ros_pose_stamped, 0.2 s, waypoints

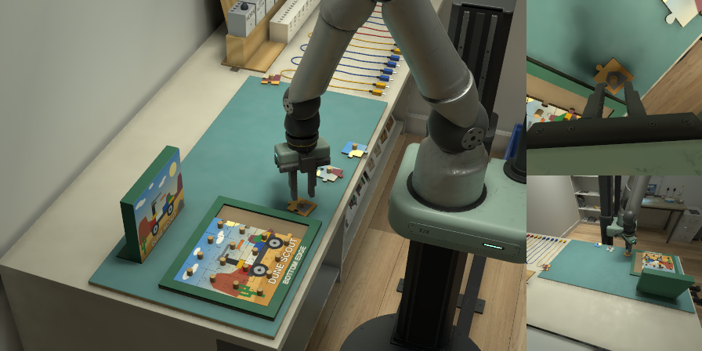R 101 -296 58, 9 6 -99, -56 83 0, 28. Camera 1342 67 1115, -74 -27 -62, -34 94 -1
pose: {position: {x: 0.1015, y: -0.2964, z: 0.0581}, orientation: {x: -0.295, y: 0.954, z: 0.016, w: 0.050}}
gripper: {position: 0.0280}

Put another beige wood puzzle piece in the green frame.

pose: {position: {x: 0.1016, y: -0.2968, z: 0.0466}, orientation: {x: -0.295, y: 0.954, z: 0.016, w: 0.050}}
